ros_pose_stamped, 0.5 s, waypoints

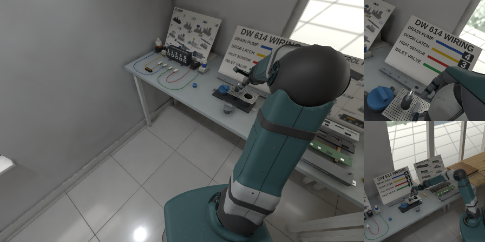R 593 -267 141, 30 13 -95, 65 -76 11, 19, tips 15 23 124, 15 71 125, 6 43 74. Base. Camera 15 159 657, 61 -11 -78, -18 -98 0
pose: {position: {x: 0.5927, y: -0.2675, z: 0.1412}, orientation: {x: -0.922, y: -0.350, z: -0.165, w: 0.006}}
gripper: {position: 0.0192}
thumb: {thumb_x: 0.0151, thumb_y: 0.0229, thumb_z: 0.1240}
index: {index_x: 0.0153, index_y: 0.0707, index_z: 0.1253}
middle: {middle_x: 0.0065, middle_y: 0.0434, middle_z: 0.0739}
base: {forward: 0.0000, left: 0.0000, turn_left: 0.000}

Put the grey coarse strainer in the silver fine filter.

pose: {position: {x: 0.5458, y: -0.2011, z: 0.0920}, orientation: {x: -0.922, y: -0.345, z: -0.168, w: 0.047}}
gripper: {position: 0.0166}
thumb: {thumb_x: 0.0153, thumb_y: 0.0245, thumb_z: 0.1248}
index: {index_x: 0.0153, index_y: 0.0694, index_z: 0.1252}
middle: {middle_x: 0.0058, middle_y: 0.0433, middle_z: 0.0747}
